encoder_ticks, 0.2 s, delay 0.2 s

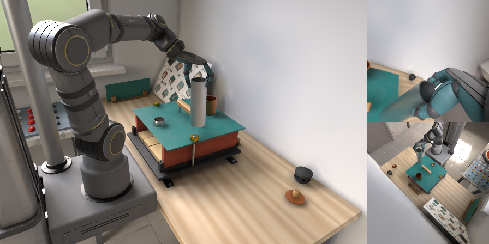R joints -37 -24 -6 120 -51 72 83, 387 36 328, 17 -13 -98, 75 -63 21, 45, tips 14 7 105, 19 65 106, 4 64 105. Torso joints 515. Base. Camera -42 -590 601, 45 75 -48, 87 -50 4
1627,1778,1982,3411,1464,2869,2992,45,14,7,105,19,65,106,4,64,105,515,0,0,2048

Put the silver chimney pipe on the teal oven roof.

1566,1806,2173,3388,1537,3041,3149,30,14,32,101,18,49,103,4,56,103,515,0,0,2048
